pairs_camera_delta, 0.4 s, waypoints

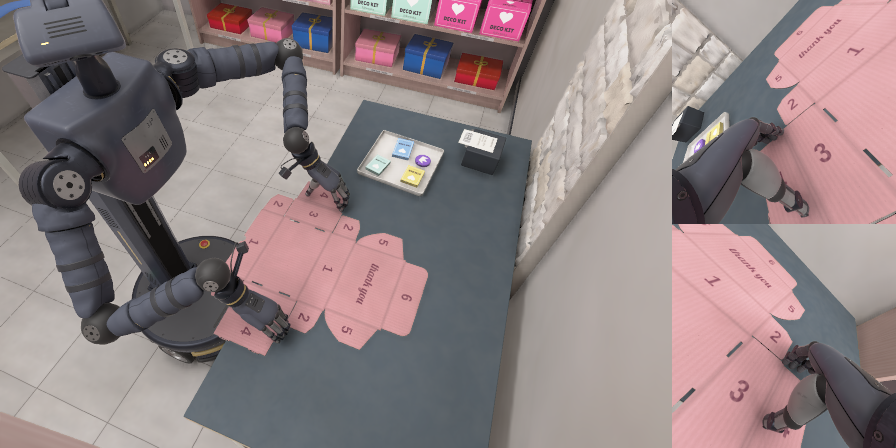R -177 246 1027, -8 60 79, 95 28 -12, 80, tips 15 -1 125, 21 93 125, 4 94 126, -12 95 122, -28 96 106. L -34 -74 1269, -6 56 83, -90 -38 19, 96, tips 15 12 123, 21 -106 124, 4 -106 125, -13 -107 122, -28 -104 102. Base. Camera 987, 1 -60 -80

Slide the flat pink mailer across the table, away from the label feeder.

R: position x=+6 y=-7 z=-21 rotation rx=+3.6 ry=+0.6 rz=+2.2 grip=-1 thumb thumb_x=+0 thumb_y=+0 thumb_z=+0 index index_x=+1 index_y=-2 index_z=+0 middle middle_x=-1 middle_y=+0 middle_z=+0 ring ring_x=+0 ring_y=+0 ring_z=+0 little little_x=+0 little_y=+0 little_z=+0 | L: position x=-14 y=-6 z=-34 rotation rx=-0.6 ry=+0.3 rz=+0.4 thumb thumb_x=+0 thumb_y=+0 thumb_z=+0 index index_x=+0 index_y=+0 index_z=+0 middle middle_x=+1 middle_y=+2 middle_z=+0 | base forward=+0 left=+0 turn_left=+0.0
